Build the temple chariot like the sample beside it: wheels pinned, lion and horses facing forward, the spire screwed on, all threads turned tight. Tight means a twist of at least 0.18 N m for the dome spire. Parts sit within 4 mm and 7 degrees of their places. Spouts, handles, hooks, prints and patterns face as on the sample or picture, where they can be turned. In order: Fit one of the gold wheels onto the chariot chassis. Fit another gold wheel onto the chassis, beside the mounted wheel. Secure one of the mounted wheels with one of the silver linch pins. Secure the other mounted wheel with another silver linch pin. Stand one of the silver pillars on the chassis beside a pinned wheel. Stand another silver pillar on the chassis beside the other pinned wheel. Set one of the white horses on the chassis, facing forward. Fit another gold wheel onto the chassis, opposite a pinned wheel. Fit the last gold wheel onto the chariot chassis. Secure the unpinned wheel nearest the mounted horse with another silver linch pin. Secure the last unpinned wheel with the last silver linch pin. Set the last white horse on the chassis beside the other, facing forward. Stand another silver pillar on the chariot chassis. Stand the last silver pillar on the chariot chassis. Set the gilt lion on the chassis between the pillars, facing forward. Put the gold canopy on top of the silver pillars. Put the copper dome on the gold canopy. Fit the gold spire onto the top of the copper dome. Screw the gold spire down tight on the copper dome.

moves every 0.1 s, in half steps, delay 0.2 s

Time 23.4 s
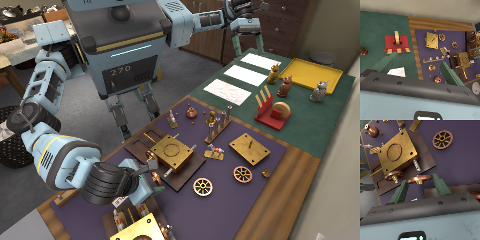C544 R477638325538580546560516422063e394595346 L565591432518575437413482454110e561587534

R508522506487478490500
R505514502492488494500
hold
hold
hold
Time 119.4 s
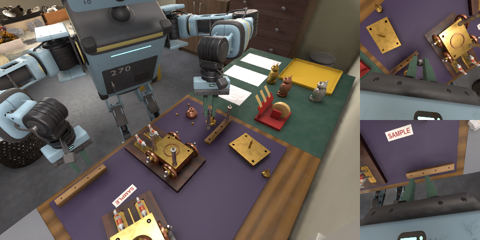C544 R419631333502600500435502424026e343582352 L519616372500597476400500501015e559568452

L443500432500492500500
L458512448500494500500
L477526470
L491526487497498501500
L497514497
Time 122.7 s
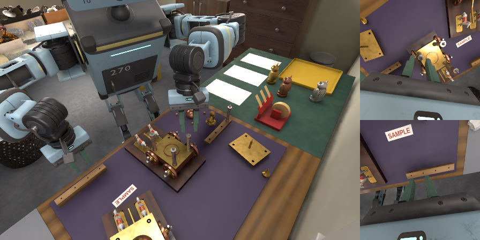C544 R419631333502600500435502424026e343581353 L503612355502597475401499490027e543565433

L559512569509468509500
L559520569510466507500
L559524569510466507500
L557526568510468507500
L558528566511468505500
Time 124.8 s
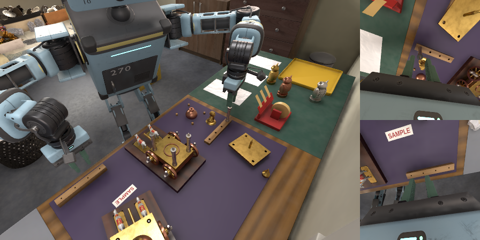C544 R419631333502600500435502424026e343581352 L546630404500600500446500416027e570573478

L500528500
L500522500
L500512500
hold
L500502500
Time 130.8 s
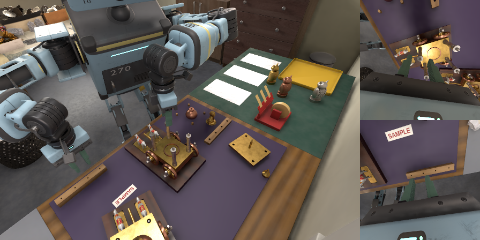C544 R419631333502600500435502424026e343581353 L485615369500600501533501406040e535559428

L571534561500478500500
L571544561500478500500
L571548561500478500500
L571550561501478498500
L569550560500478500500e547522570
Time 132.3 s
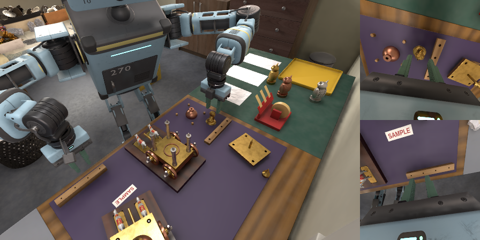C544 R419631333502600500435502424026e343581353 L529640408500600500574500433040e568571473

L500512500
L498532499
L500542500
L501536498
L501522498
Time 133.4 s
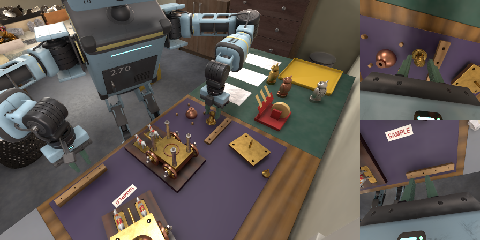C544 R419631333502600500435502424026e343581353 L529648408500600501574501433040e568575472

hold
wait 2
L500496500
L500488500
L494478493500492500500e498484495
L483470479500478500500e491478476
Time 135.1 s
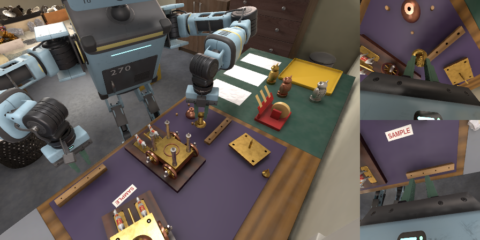C544 R419631333502600500435502424026e343581353 L514632389500600501599501485023e559566452

L465474456500464500500
L464476457500464500500e463480461
L463478457500464500500e459482459
L463478455500464500500e458486461
L463480455500464500500e457488463
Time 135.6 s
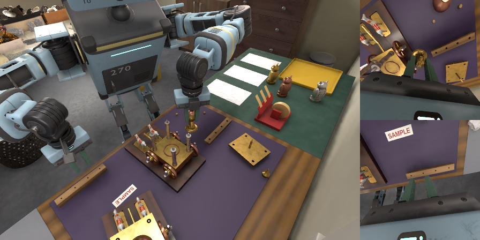C544 R419631333502600500435502424026e343581353 L504626377500600501598500519023e550562440

L463482455500464500500
L462486454500464500500
L462490454500464500500
L464500453498464499500
L463510455498464499500
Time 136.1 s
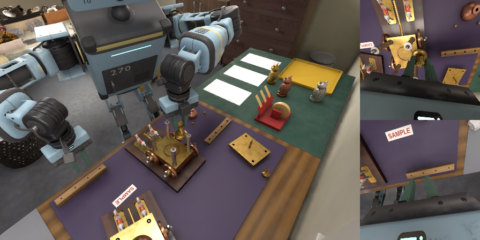C544 R419631333502600500435502424026e343581352 L494621364500600501586499551023e537559429

L470524464500468500500
L480534476500474500500
L492530488500482500500
L497514497
L500502500
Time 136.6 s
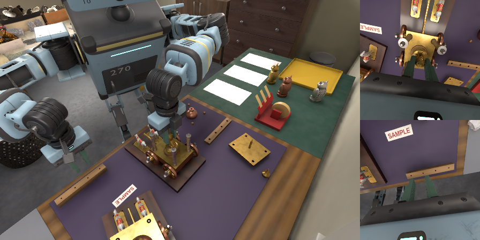C544 R419631333502600500435502424026e343581352 L486626355500600501567499574023e525563421

hold
hold
L500504500
L500508500500498500500
L500508500
L500504500
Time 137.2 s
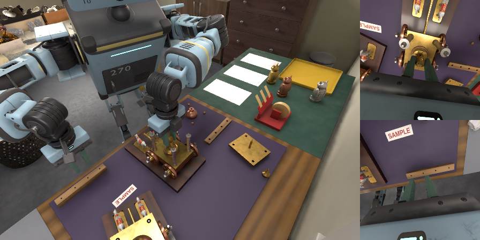C544 R419631333502600500435502424026e343581352 L486628354500600501566499575023e525564420

L500502500
L500502500
L502504501
L502506501
L500504500
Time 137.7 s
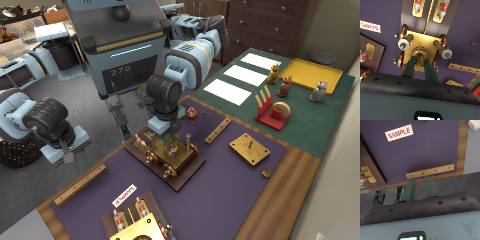C544 R419631333502600500435502424026e343581353 L486629355500600501565499576023e525564420

hold
hold
L500502500500500500517
hold
hold
hold
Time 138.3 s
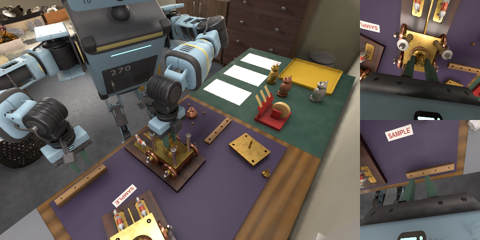C544 R419631333502600500435502424026e343581352 L487630355500600501565499576031e525565420

L500484500
L500456500
L510432502
L529424504
L556432508
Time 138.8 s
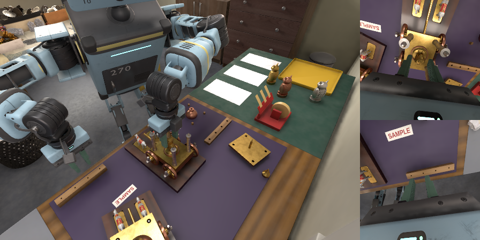C544 R419631333502600500435502424026e343581352 L487626355500600501565499576040e525563421

L583456511
L601482515
L607502516500498500500
L607518516e550506536
L605530515
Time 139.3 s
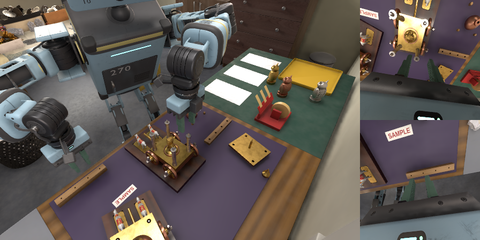C544 R419631333502600500435502424026e343581353 L504612357500600501565499576040e533557428

L603534514
L602540513
L600544512500498500500
L600546512
L595548513
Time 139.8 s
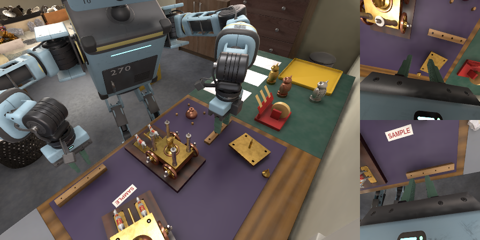C544 R419631333502600500435502424026e343581353 L532619361500600501565499576040e546561436

L589548512
L575544510498498499500
L554538507
L531526505
hold
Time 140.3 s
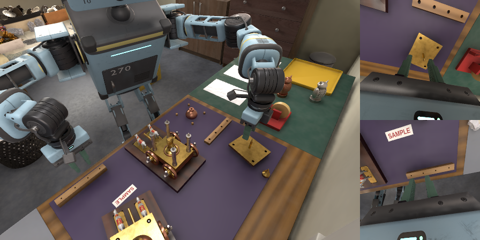C544 R419631333502600500435502424026e343581353 L556632364500600501564500577040e552570440

L502502501
hold
hold
L498520499500500500480
L498540499
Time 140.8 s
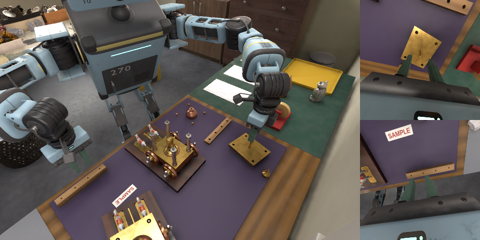C544 R419631333502600500435502424026e343581353 L560635365500600500564500577040e552572441

L500550500
L501546498
L500536500
L500526500
hold
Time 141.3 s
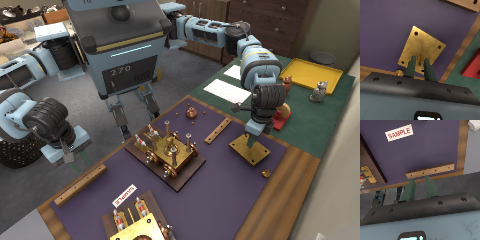C544 R419631333502600500435502424026e343581353 L560646364500600501564500577020e552577440

hold
hold
L500500500
L500500500500502500479
hold
hold
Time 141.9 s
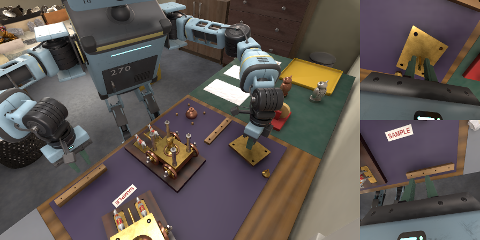C544 R419631333502600500435502424026e343581353 L560648364500600500564500577020e552579440

hold
L500498500
L500488500
L498474499500498500500
L490450498500496500500
L479430497500496500500
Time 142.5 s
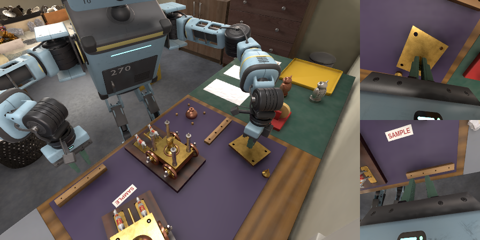C544 R419631333502600500435502424026e343581353 L560647365500600501564500577007e552578440

L460416495500494500500e494448499
L442412491500492500500
L426414488500492500500
L419422490500492500500
L415426488500492500500
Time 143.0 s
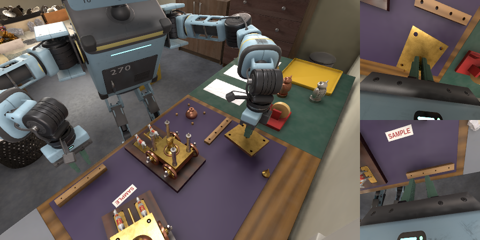C544 R419631333502600500435502424026e343581353 L552629363500600500560500580007e551568440

L410432485500492500500
L407440486500492500500
L404444485499492502500
L401450486499492502500
L397456484500492500500
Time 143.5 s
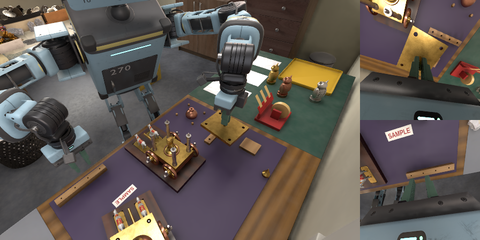C544 R419631333502600500435502424026e343581353 L529611360501600500554499584007e543557436

L395468485500492500500e442472469
L394478482500492500500
L401498486500494500500
L412516486500494500500
L442532491
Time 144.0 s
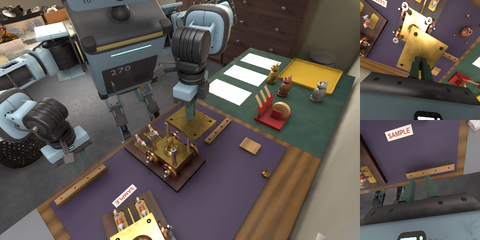C544 R419631333502600501435502424026e343581352 L501601356500600500547499588007e529550427

L471534496500496500500
L492522499
hold
L500498500
hold
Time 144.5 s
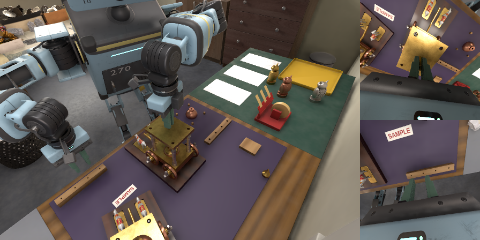C544 R419631333502600500435502424026e343581352 L487607354501600500543499590007e522553422

L500500500
L500504500499502502500
L502508501
L502510501499502502500
L499510502
L499512502
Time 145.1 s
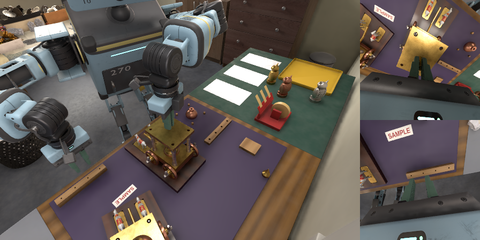C544 R419631333502600500435502424026e343581353 L487609353500600500544500590007e523554423

L500512500
L500508500
hold
hold
hold
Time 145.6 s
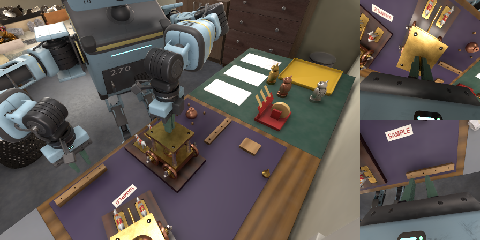C544 R419631333502600500435502424026e343581353 L487612354499600500545500589007e524555422

L500502500500500500528
hold
hold
hold
hold
hold
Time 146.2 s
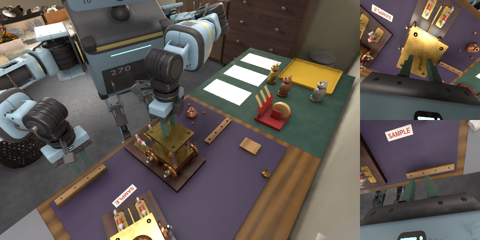C544 R419631333502600500435502424026e343581353 L487612354499600500545500589035e524555422

L500490500
L500470500
L500452500
L499442502
L503444517501500503500
L512452545504498506500
L522480572506498507500
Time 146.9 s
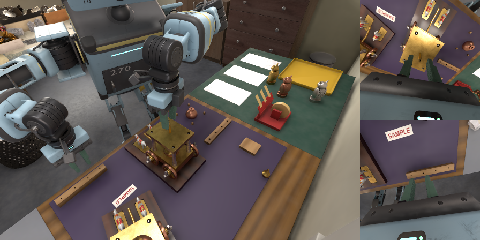C544 R419631333502600500435502424026e343581353 L488603354499600500545500589035e522552423

L526518587503498508500
L527548589503498508500
L526562587505496509500
L525566586507496510500e570524558
L524568583507498510500e563524559
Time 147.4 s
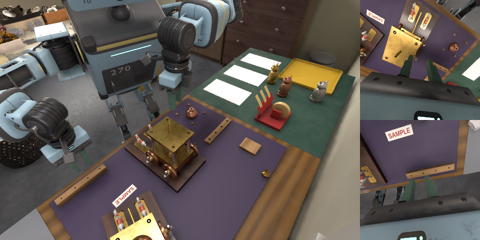C544 R419631334502600500435502424026e343581353 L493602372493600502543501590035e539549436

L523570581505498509500e558532557
L523574581505498509500
L523572579505496509500
L523572579505496509500
L522572576505498509500
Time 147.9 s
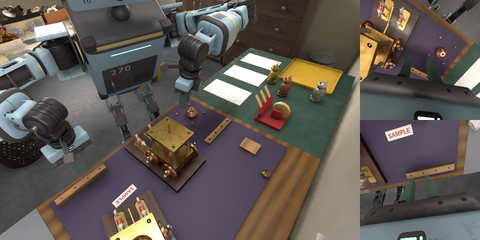C544 R419631333502600500435502424026e343581353 L499621395485599506541501591035e556557451

L521568573505498509500
L518558561504498506500
L512548545503498503500
L505532527503500503500
L502514510
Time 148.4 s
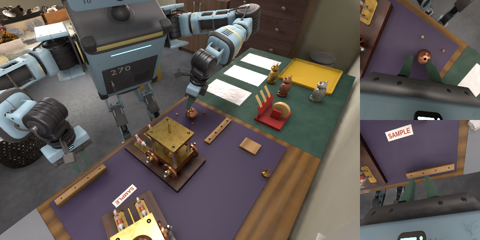C544 R419631334502600500435502424026e343581353 L505639415477597509538500593035e566569467

hold
hold
L500500500
L500506500e497494497
L497518501
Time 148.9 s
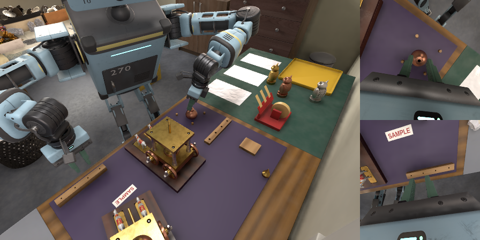C544 R419631333502600500435502424026e343581353 L505643418475596511538500593035e568572470

L497522501
L497520501
L500514500
hold
hold
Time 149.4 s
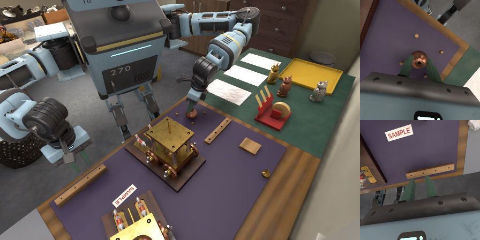C544 R419631333502600500435502424026e343581352 L505647418475596511538500592035e567573469

hold
L500500500500500500465
hold
hold
hold
hold
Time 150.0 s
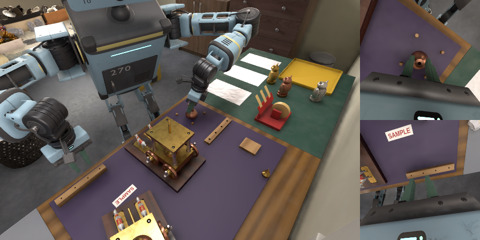C544 R419631333502600500435502424026e343581353 L505648418475596511538500592022e567573469

hold
L500496500
L500488500
L496474489500498500500
L490458474
L486440454498496499500
L482428439498494499500
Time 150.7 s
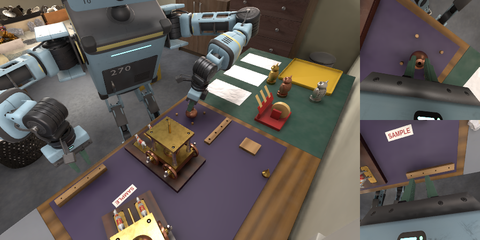C544 R419631334502600500435502424026e343581353 L505645418475596511537500593021e567572469

L479422431500494500500
L478418428500494500500e467458448
L478418428500494500500e463454450
L478420428500492500500
L478420428500492500500
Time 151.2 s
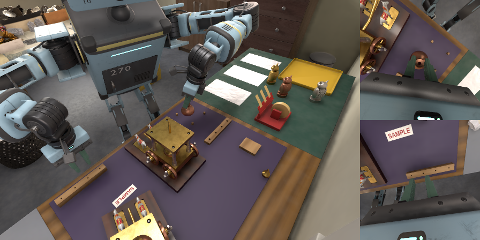C544 R419631333502600500435502424026e343581353 L500626402475596509533499594021e561563457

L478420428500494500500
L476422427500494500500
L475422425499494502500
L476426423497494501500
L477430421498492499500
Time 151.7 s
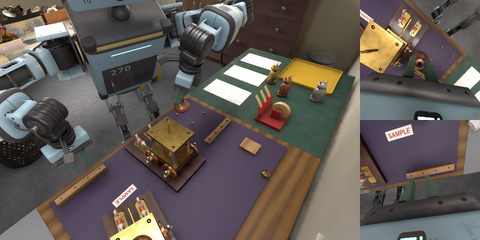C544 R419631333502600500435502424026e343581352 L494605382475596508527499596021e549553443

L476440419500492500500
L476456417500494500500
L480484432498494499500
L489514457
L497524479
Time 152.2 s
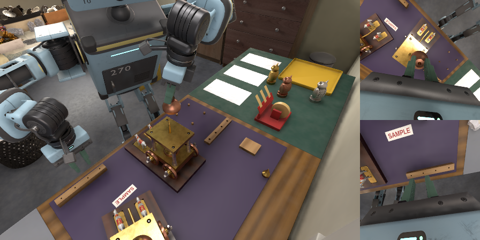C544 R419631333502600500435502424026e343581352 L487588360474596507521499598021e528548428

L501514492
L501504498
hold
hold
L502504501
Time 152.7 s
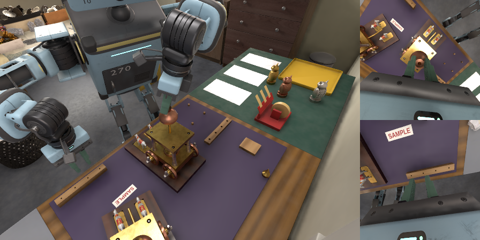C544 R419631333502600500435502424026e343581352 L486591354475597505519500598021e523551424

L502508501502500501500
L500510500
L499512502
L499520502
L500530500
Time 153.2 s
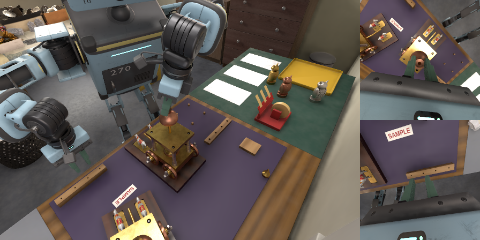C544 R419631333502600500435502424026e343581353 L486593354474596506519499598021e523552423

L501536498
L501538498
L500536500
L500534500
L500524500
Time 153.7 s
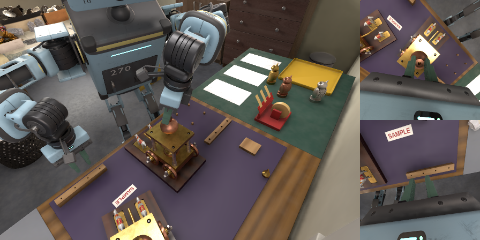C544 R419631333502600500435502424026e343581353 L486602354474596506519499598021e525555423

L502512501
hold
hold
L500502500
hold
L500502500500500500513
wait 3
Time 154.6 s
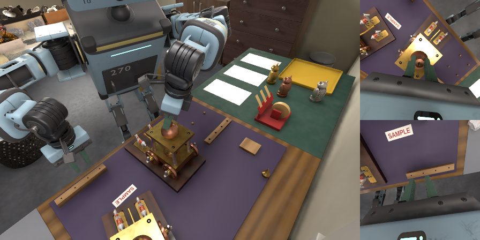C544 R419631333502600500435502424026e343581353 L486606354474596506519499598021e527558423

hold
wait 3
L500498500
L500486500
L506472501501498498500
L529468500502486495500
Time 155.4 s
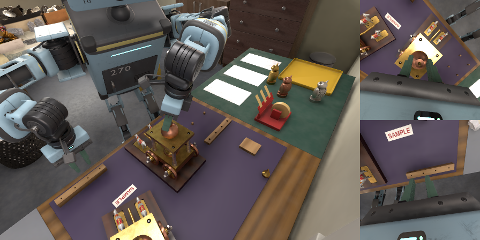C544 R419631333502600500435502424026e343581353 L486607354474596506519499598034e527558423

L554476498504474491500
L573504498505466489500
L581532500506464487500
L583548501506464487500
L580552499505464489500e525510513
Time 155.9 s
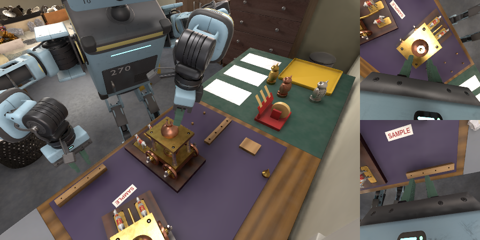C544 R419631334502600500435502424026e343581353 L496602354479598504503496600034e529555425

L577554500503462488500
L577552500501462487500
L579554501501464487500
L577554500501464487500
L575552499500464489500
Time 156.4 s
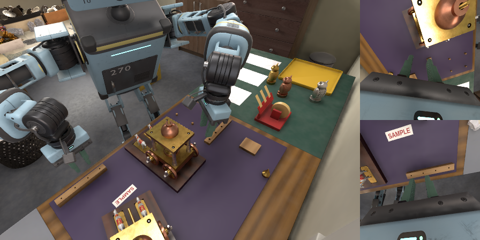C544 R419631333502600500435502424026e343581353 L518616354489599503468494594034e536558429

L575548499500466489500
L566538499500472491500
L551526499499480493500
L529512500
L508504501499496497500
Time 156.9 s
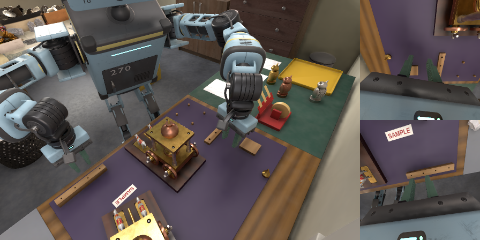C544 R419631333502600500435502424026e343581353 L538629354498600501440498580034e539564430

L500500500
L500500500500500500500
hold
hold
R505500502 L504500506 B500499498
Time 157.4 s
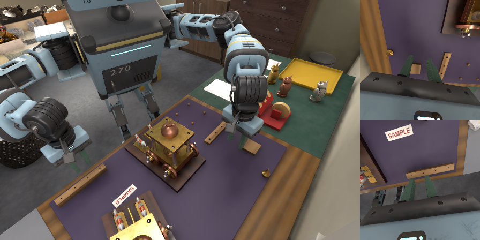C544 R419631333502600500435502424026e343581353 L541630354500600500436500576034e540565430

R514500504500498500500 L511500514500498500500 B501497496
R521500507500496500500 L520498520500496500500 B502496493
R529502509500496500500 L525500527500496500500 B503495489
R536500512500494500500 L532500536500494500500 B503493486
R541500516500492500500 L538500543500494500500 B504491484
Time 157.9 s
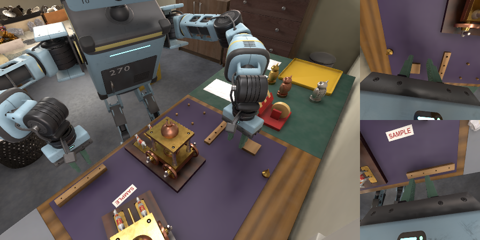C544 R419631334502600500435502424026e343581351 L542630354500600500435500576034e542564430

R547500517500492500500 L541498547500492500500 B505490482
R552502516500492500500 L544500552500492500500 B505489480
R557500520500492500500 L551500558500492500500 B505489479
R558500521500492500500 L552500562500492500500 B505489478
R560500521500490500500 L553500561502490501500e536486559 B505488477
